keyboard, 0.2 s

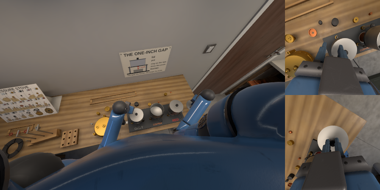R 431 730 321, 14 98 15, 75 -1 -66, 18. L -97 684 264, 11 94 33, 95 0 -30, 40. Base. Camera 859, 0 87 49, 100 0 0

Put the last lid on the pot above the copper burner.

R> a29 r41 w19 i2 q7 l1 x18 L> a15 f10 w7
